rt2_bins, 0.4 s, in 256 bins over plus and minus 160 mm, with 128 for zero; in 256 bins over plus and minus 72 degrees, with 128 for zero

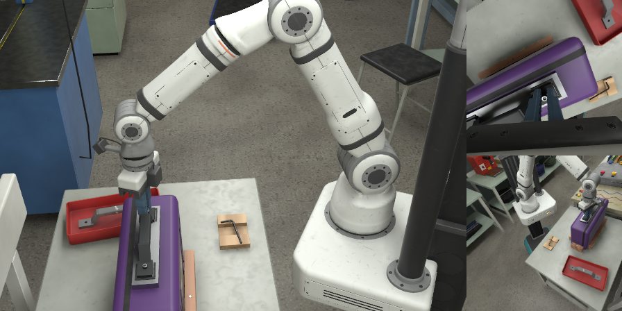R 489 251 975, 0 0 -100, 11 -99 0, 9. Base. Camera -68 1035 1793, 32 -74 -59, -92 -39 -2

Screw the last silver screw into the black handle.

0 126 124 128 128 128 43 255 128 128 128
